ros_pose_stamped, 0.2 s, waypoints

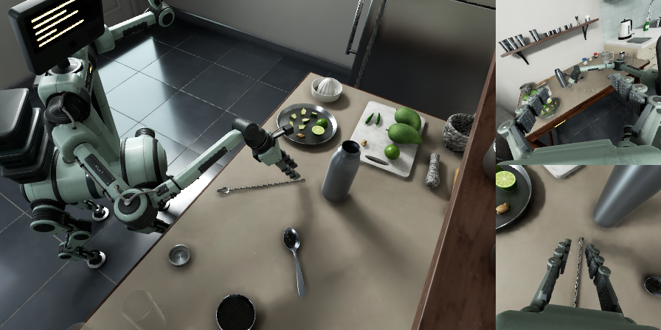R 713 -378 53, 61 -6 -79, -10 -100 0, 31. L 354 46 454, 36 -91 -19, -93 -35 -7, 116. Camera 436 -972 848, 14 62 -77, 98 -21 1
right_pose: {position: {x: 0.7131, y: -0.3781, z: 0.0534}, orientation: {x: 0.944, y: -0.047, z: 0.325, w: 0.016}}
right_gripper: {position: 0.0312}
left_pose: {position: {x: 0.3541, y: 0.0463, z: 0.4539}, orientation: {x: 0.624, y: -0.456, z: 0.537, w: 0.338}}
left_gripper: {position: 0.1160}

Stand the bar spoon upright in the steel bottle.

right_pose: {position: {x: 0.7127, y: -0.3886, z: 0.0374}, orientation: {x: 0.945, y: -0.022, z: 0.326, w: 0.008}}
left_pose: {position: {x: 0.3543, y: 0.0462, z: 0.4538}, orientation: {x: 0.624, y: -0.456, z: 0.537, w: 0.338}}
